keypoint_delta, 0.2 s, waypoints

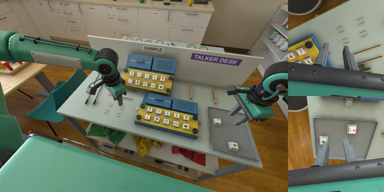R 364 414 238, -1 100 0, 3 0 100, 32. L -123 434 342, 1 100 -1, -65 1 76, 33. Base. Camera 570, 0 76 65, 100 0 0

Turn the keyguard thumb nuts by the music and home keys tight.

R531478481503499498498500498 L466481512493499493505500505 B500500500
